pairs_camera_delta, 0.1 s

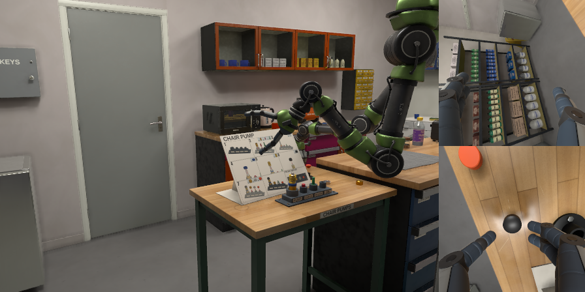R 486 104 1951, 3 98 19, 39 16 -91, 50, tips 0 -34 145, 12 33 146, -12 33 147. L 133 -49 1152, -91 32 25, 36 93 11, 126, tips 0 75 145, 12 -74 147, -12 -74 147. Base. Camera 537, -2 -98 -19

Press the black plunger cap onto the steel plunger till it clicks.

R: position x=-1 y=+13 z=+3 grip=+1 thumb thumb_x=+0 thumb_y=+0 thumb_z=+0 index index_x=+0 index_y=+0 index_z=+0 middle middle_x=+0 middle_y=+0 middle_z=+0 | L: position x=+0 y=+0 z=+0 | base forward=+0 left=+0 turn_left=+0.0
